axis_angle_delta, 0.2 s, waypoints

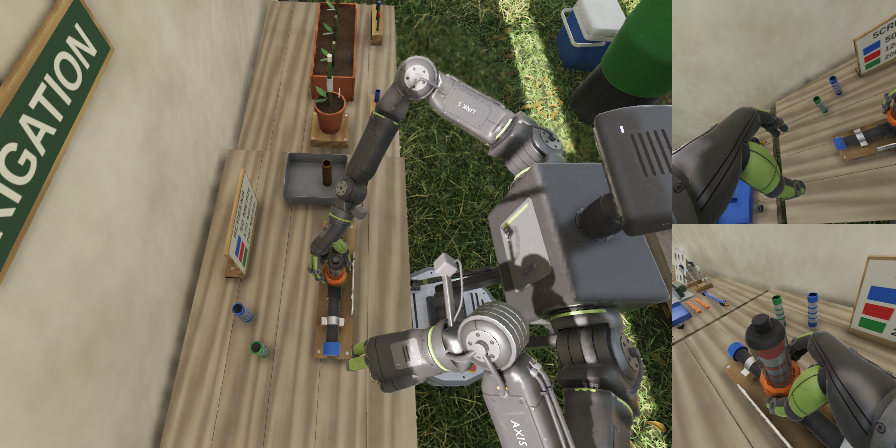R 498 -3 108, -27 65 -71, 93 38 0, 52, tips 15 12 124, 24 78 125, 7 80 125, -10 41 57, -21 40 53. L 418 219 363, 0 0 -100, -99 -17 0, 75, tips 15 -2 124, 24 -92 126, 6 -92 126, -10 -40 66, -21 -39 59. Base. Camera 504 276 983, -1 -44 -90, -100 1 1

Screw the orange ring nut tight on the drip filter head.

right position: -0.2 -0.2 -0.2; rotation: -0.03 0.01 -1.00 15.5; gripper: 3.7; thumb: 0.2 2.6 -0.5; index: -0.1 -1.3 -0.2; middle: 0.0 -1.3 -0.3; ring: -0.1 0.1 -0.1; little: 0.0 0.1 -0.2
left position: 0.1 -0.2 0.0; rotation: 0.93 0.36 -0.03 0.1; gripper: 7.5; thumb: 0.0 0.0 0.0; index: 0.0 0.0 0.0; ring: 0.0 0.0 0.0; little: 0.0 0.0 0.0
base: 0.0 0.0 0.0
